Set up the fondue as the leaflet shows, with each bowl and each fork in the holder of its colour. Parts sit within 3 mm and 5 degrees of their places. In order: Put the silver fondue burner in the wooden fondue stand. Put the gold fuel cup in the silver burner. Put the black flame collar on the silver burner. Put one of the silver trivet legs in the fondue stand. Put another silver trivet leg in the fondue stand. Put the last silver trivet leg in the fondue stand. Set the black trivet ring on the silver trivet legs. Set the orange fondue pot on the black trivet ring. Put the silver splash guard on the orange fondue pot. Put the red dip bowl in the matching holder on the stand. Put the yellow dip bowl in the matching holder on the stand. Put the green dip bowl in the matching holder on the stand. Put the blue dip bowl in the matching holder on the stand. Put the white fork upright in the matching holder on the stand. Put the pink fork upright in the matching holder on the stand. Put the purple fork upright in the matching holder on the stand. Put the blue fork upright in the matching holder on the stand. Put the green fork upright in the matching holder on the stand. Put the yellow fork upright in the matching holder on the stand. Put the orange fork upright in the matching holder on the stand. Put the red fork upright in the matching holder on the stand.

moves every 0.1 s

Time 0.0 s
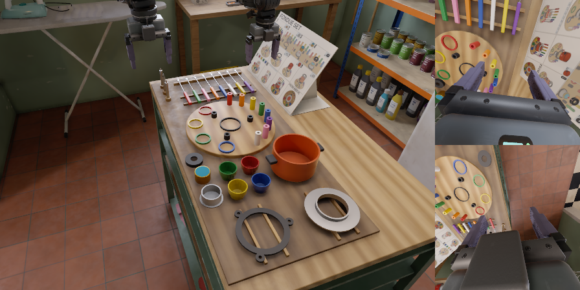C541 R454606465500600500406500467094e404567538 L545632526500600500594500533094e501579606

hold
B500501498
B501505492
B503509484
B505514476
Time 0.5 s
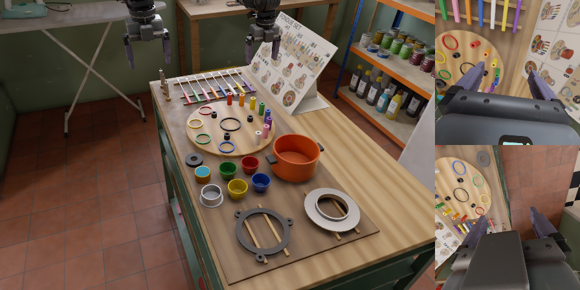C541 R453606465500600500405500470094e404567539 L545632524500600500595500530094e503579604

B506519468
B508523461
B509527454
B510530448
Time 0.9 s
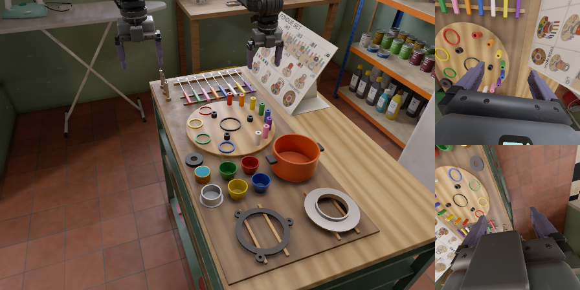C541 R447606463500600500402500481094e407567543 L545632511500600500598500519094e512579596

B512534442
B514537436
B515539431
B515541428
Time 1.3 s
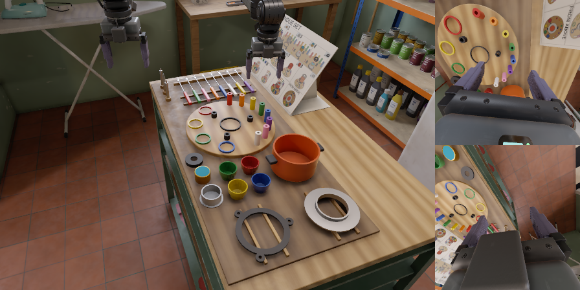C541 R436606462500600500400500500094e413567548 L542632491500600500600500500094e526579580

B516543424
B517545421
B517546419
B518547419
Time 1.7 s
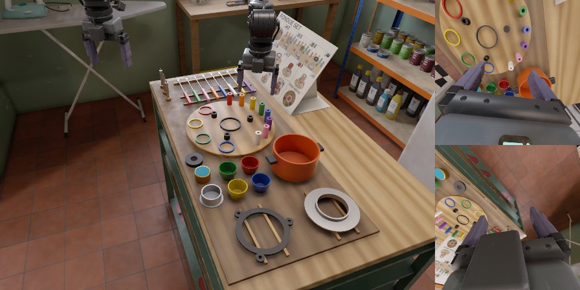C541 R423606464500600500403500524094e421567554 L533632467500600500597500476094e539579557

B518547419
B518547419
B517546419
B517545421
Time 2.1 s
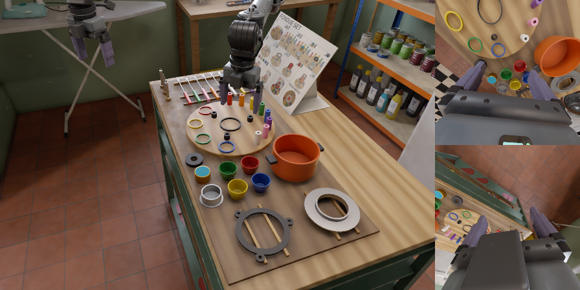C541 R411606470500600500412500547094e431567557 L517632445500600500588500453094e546579531

B516543424
B515541428
B514539433
B513536437
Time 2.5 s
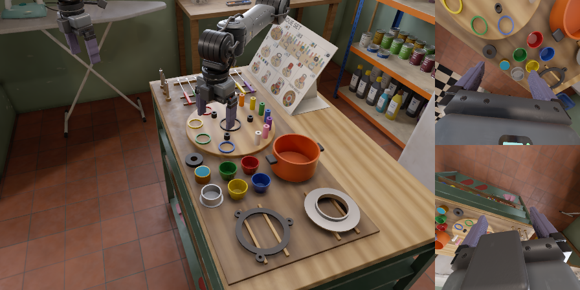C541 R401606477500600500425500566094e440567557 L499632429500600500575500434094e546579506

B512533443
B511530449
B509526455
B507522462
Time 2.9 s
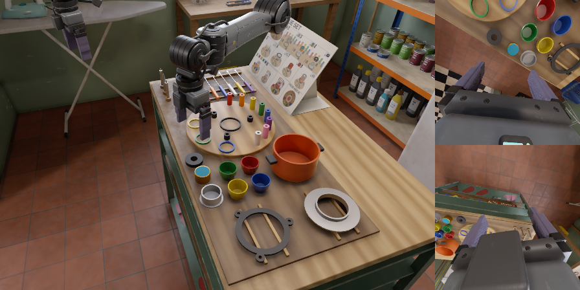C541 R395606483500600500436500577094e446567556 L484632420500600500564500423094e543579489

B505517469
B504513477
B503509485
B501504493
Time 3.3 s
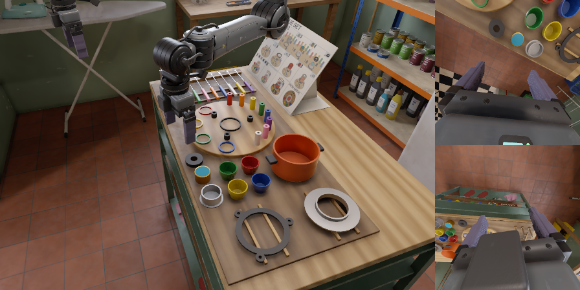C541 R393606487500600500442500582094e449567556 L477632417500600500558500418094e541579481

hold
hold
hold
hold
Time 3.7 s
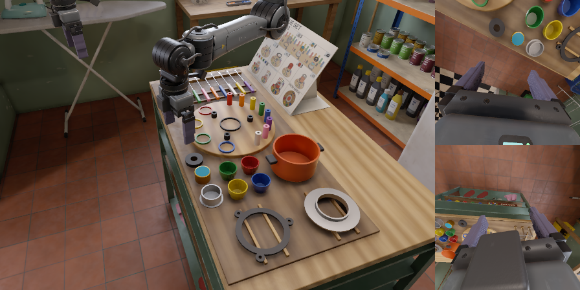C541 R392606487500600500442500582094e449567556 L477632417500600500558500418094e541579481

hold
L504506496500505500493
L510514492500510500500
L515522488500515500500
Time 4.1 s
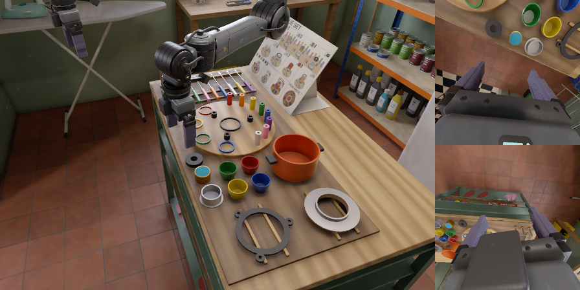C541 R392606487500600500442500582094e449567556 L479635415500600500551500414094e541579481

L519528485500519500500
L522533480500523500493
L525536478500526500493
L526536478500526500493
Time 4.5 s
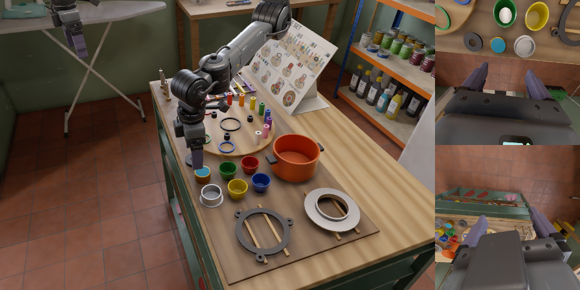C541 R392606487500600500442500582094e449567556 L488649407500600500519500402080e542578477

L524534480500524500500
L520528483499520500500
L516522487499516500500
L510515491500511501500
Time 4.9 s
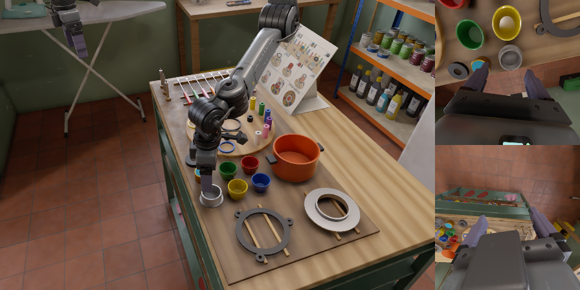C541 R393606487500600500442500582094e449567556 L497662400500600500488500401077e546577468

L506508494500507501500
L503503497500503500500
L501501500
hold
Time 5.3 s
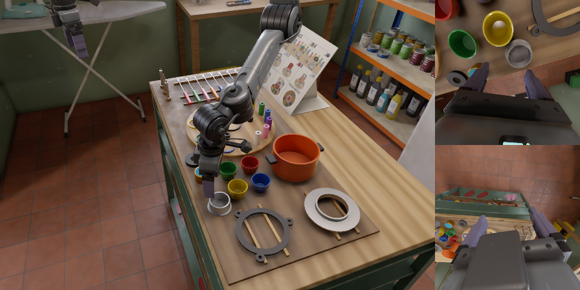C541 R392606487500600500442500582094e449567556 L499665398500600500481500402077e546576466

hold
L501500499500505500500
L501500498500511500500
L502500497500517500500
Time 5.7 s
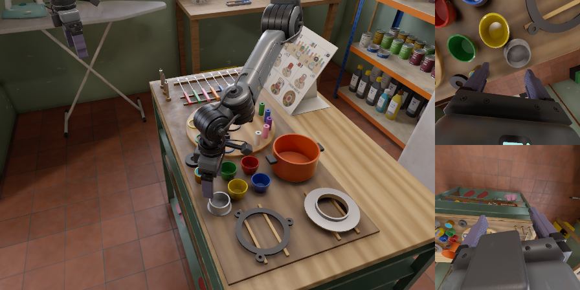C541 R392606487500600500442500582094e449567556 L499665398500600500470500404077e547576465

L502500497500522500500
L503500496500525500500
L503500495500528500500
L504500495500529500500
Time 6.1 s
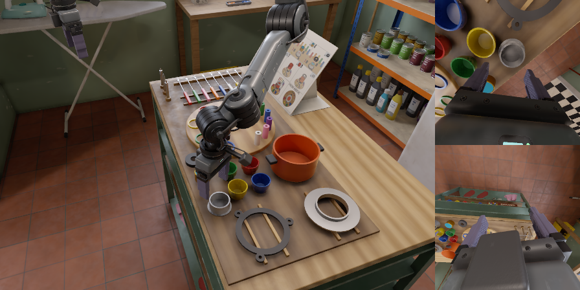C541 R392606487500600500442500582094e449567556 L500665396500600500435500424077e549574459

L503500495500529500500
L503500495500530500500
L503500495501530500500
L504500495501529500500e503493487
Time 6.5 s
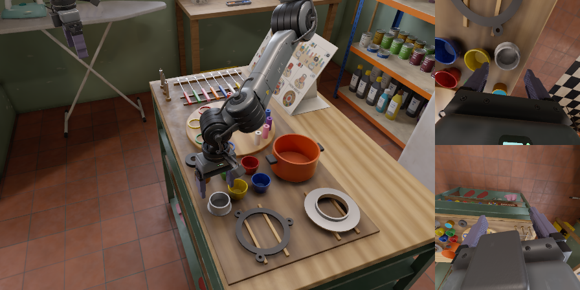C541 R392606487500600500442500582094e449567556 L502665394500600500408501460077e552571452

L504500495500529501500
L503501496500528501500
L503500495500527500500
L503500496500523500500
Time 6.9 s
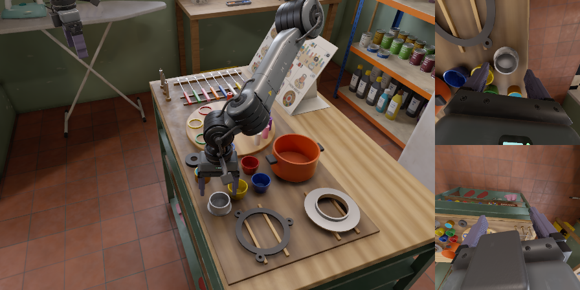C541 R392606487500600500442500582094e449567556 L503665392500600500400500502077e553567446

L503500498500518500500
L501500499500512500500
L500500499500507500500
L500500499500503500500
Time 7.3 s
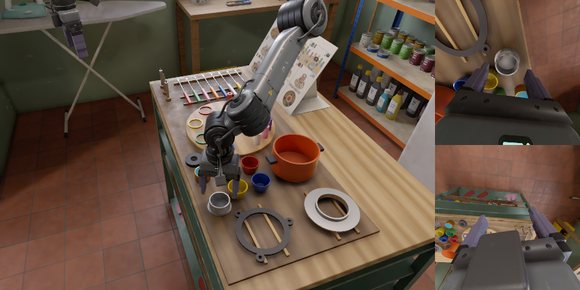C541 R392606487500600500442500582094e449567556 L504665391500600500402500518077e554566443

L500500500500501500500
L500500500
hold
L500501500
L500508500
L500516500
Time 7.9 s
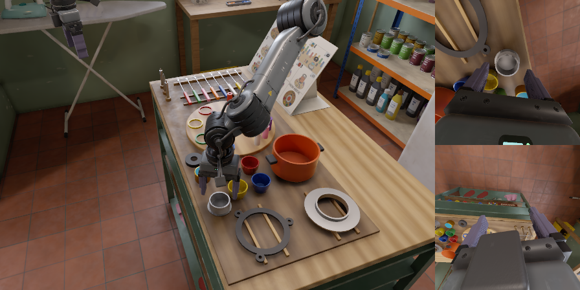C541 R393606487500600500442500582094e449567556 L504666391500600500402500518077e553565443

L501520501
L500519500
L500518500
L500515499
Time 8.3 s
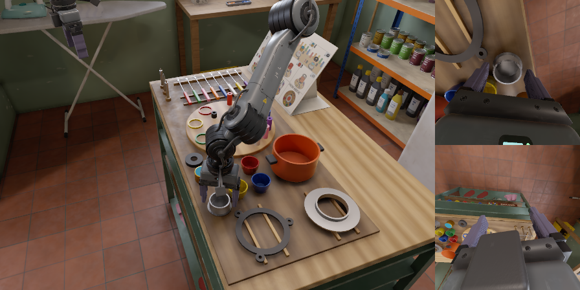C541 R392606487500600500442500582094e449567556 L504675391500600500402500518077e548565441

L500509500
L500503500
hold
L500500500500500500493
hold
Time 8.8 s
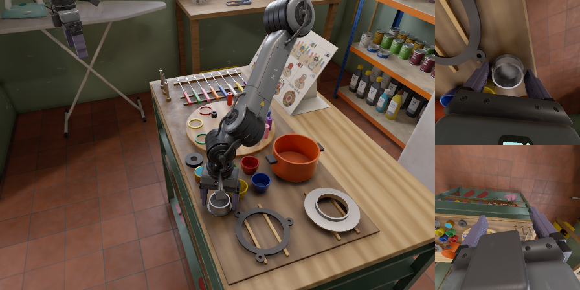C541 R392606487500600500442500582094e449567556 L504677391500600500402500518077e545565441

hold
hold
L500500500500500500493
hold
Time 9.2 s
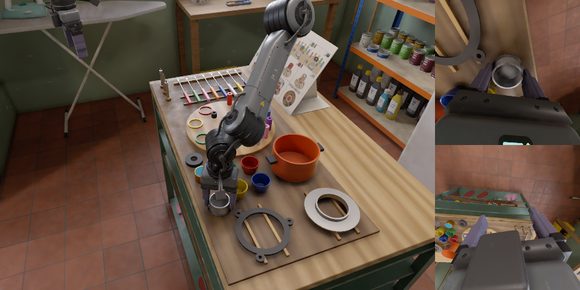C541 R392606487500600500442500582094e449567556 L504677391500600500402500518063e545565441

L500500500500500500493
hold
L500500500500500500493
hold
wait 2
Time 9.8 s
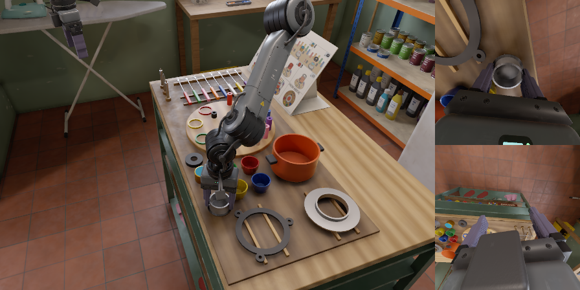C541 R392606487500600500442500582094e449567556 L504677391500600500402500518058e545565441

L500488500
L500476501
L501472502e521504507
L501474506e518505509
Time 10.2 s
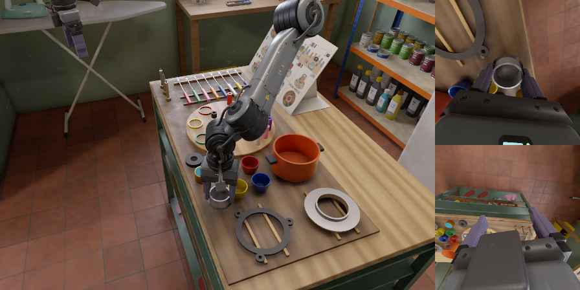C541 R393606487500600500442500582094e449567556 L504669391500600500402500518058e552566443

L502482519e520507514
L505490531e523509520
L506496544e525511527
L506498551e527511532
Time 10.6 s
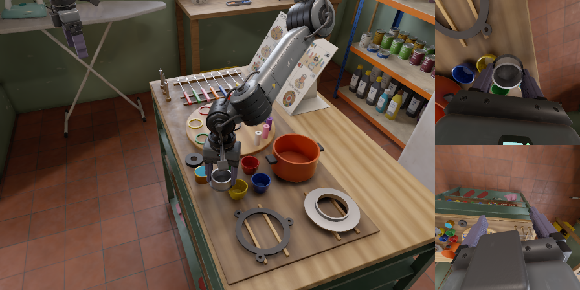C541 R392606487500600500442500582094e449567556 L506663404500600500402500518058e563569452

L507500559e528509536
L508500564e530505537
L508500566e530502536
L508501566e529498532
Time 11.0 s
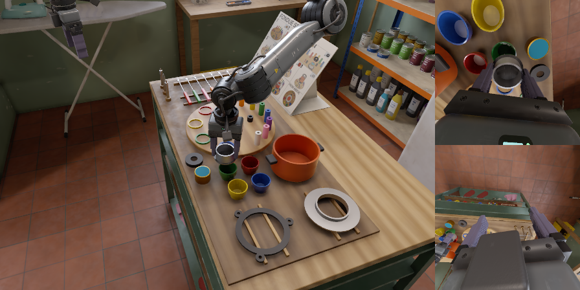C541 R392606487500600500442500582094e449567556 L509663431500600500402500518058e576572468

L508501566e529495528
L508501565e528491522
L508501565e526489514
L508500562e523489506
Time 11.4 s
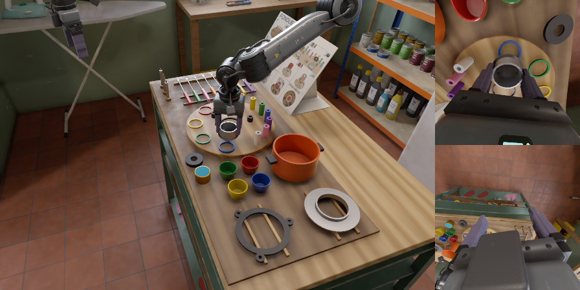C541 R392606487500600500442500582094e449567556 L513663460500600500402500518058e588568477

L508500554e517491500
L506500544e510493497
L503502530
L502505518
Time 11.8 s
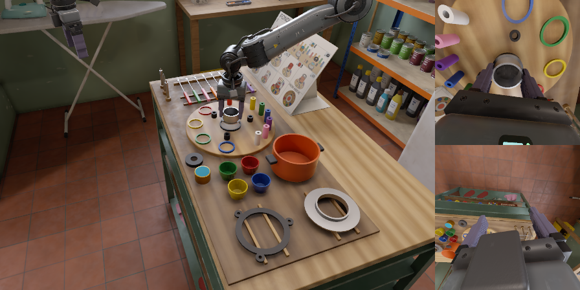C541 R392606487500600500442500582094e449567556 L515664480500600500402500518058e594565476

L501508508
L500510502
L500506499
hold
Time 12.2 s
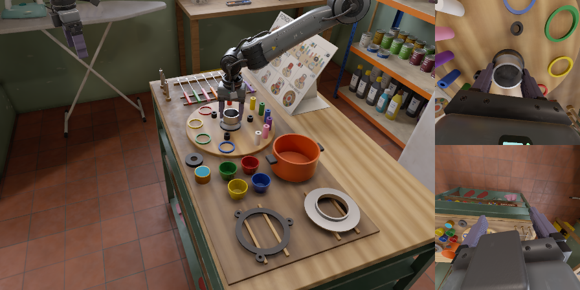C541 R392606487500600500442500582094e449567556 L515667482500600500402500518058e592566475

L500500500
hold
hold
hold
L499506501
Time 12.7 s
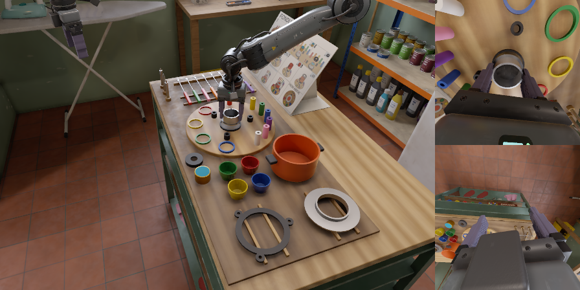C541 R393606487500600500442500582094e449567556 L515668482500600500402500518058e592566475

L498512501
L499513500
L500511500
hold
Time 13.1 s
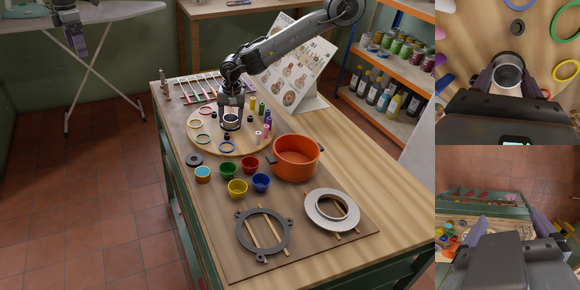C541 R393606487500600500442500582094e449567556 L515673482500600500402500518058e590567475

L500502500
hold
hold
L500501500500500500511
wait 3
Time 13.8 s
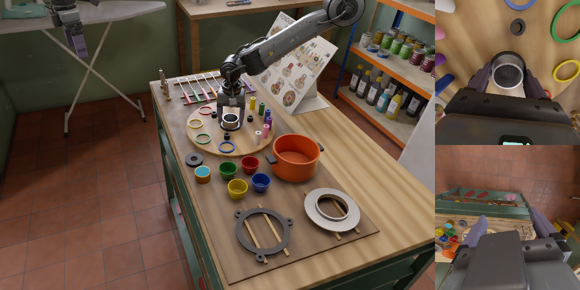C541 R392606487500600500442500582094e449567556 L515673483500600500402500518069e589567475

hold
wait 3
L500490500
L500481499
L500480497500502500500
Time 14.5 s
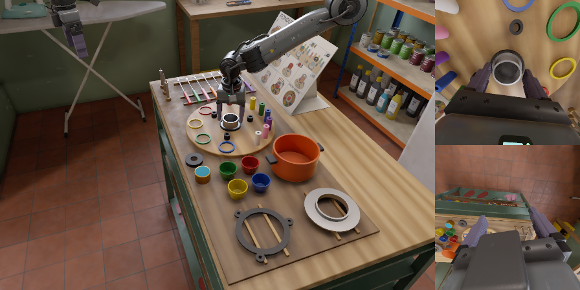C541 R392606487500600500442500582094e449567556 L515669482500600500402500518069e591566475

L498484494500503500495
L493490484500507500500e498502502
L490495474500512499500e491505500
L486497463500518500500e484507493
